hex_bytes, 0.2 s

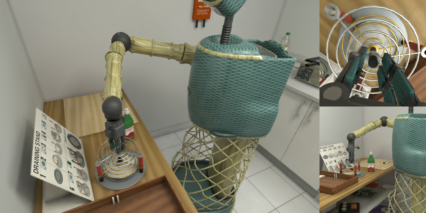R -191 685 683, 0 100 0, 78 0 -62, 33. Base. Camera 845, 1 55 84, 100 -2 0

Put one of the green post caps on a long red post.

8187CB70A800800800B58800800800
